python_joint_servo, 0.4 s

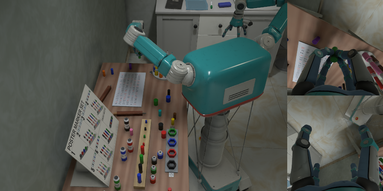R joints 137 91 -121 129 116 -77 -19, 342 -320 225, 0 0 -100, 31 95 0, 126, tips 0 -73 123, 72 0 123, 0 72 123, -72 0 123. L joints 106 47 -114 69 -58 69 -17, 581 259 113, 0 0 -100, 66 -75 0, 10, tips 0 10 122, 12 0 122, 0 -13 123, -11 0 122. Torso joints 350. Base. Camera -950 879 1259, 68 -28 -68, -41 -91 -4
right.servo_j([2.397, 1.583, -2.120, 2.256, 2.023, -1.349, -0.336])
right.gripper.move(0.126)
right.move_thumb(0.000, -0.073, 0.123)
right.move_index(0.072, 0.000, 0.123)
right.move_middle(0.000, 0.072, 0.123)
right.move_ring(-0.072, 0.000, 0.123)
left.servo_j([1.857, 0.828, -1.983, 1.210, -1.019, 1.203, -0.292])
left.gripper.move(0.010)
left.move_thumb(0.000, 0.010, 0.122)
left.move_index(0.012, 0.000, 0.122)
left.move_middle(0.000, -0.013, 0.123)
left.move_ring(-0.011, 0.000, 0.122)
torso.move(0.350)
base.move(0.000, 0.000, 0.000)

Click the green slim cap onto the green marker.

right.servo_j([2.400, 1.584, -2.119, 2.256, 2.024, -1.352, -0.336])
left.servo_j([2.064, 0.917, -1.988, 1.503, -0.993, 1.236, 0.017])
left.gripper.move(0.000)
left.move_thumb(0.000, -0.009, 0.110)
left.move_index(-0.017, 0.000, 0.101)
left.move_middle(0.000, 0.016, 0.100)
left.move_ring(0.017, 0.000, 0.101)
torso.move(0.349)
